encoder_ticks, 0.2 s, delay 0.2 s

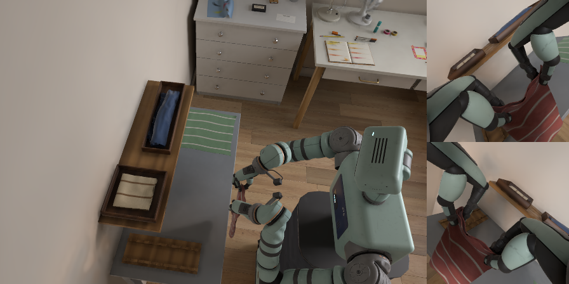R joints 53 16 -19 131 99 -163 122, 437 -52 1060, 8 22 -97, 98 15 11, 0, tips 13 24 105, 18 36 103, 3 38 105. L joints 53 9 -19 128 95 -164 118, 440 29 1062, 7 -22 -97, -97 19 -12, 0, tips 14 -24 104, 17 -36 103, 4 -37 105. Torso joints 246. Base. Camera 515 457 2111, 3 -55 -83, -99 -11 4
2648,2226,1828,3539,3177,190,3440,0,13,24,105,18,36,103,3,38,105,2648,2153,1836,3510,3131,177,3385,0,14,-24,104,17,-36,103,4,-37,105,246,0,0,2048

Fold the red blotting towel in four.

2675,2279,1798,3547,3227,211,3497,0,14,38,101,17,30,100,4,33,103,2673,2218,1808,3523,3210,185,3464,0,14,-36,100,16,-31,100,4,-33,103,245,0,0,2048
